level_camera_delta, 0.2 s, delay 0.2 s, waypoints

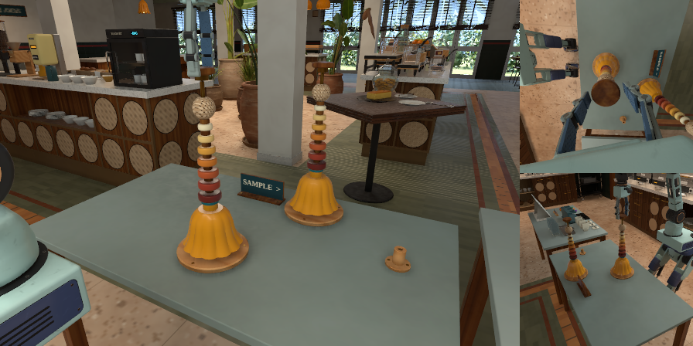R -126 50 738, 0 100 0, 19 0 98, 74. Base. Camera 524, 0 38 93, 100 0 0

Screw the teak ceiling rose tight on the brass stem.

R500500500500455500475 B500500501
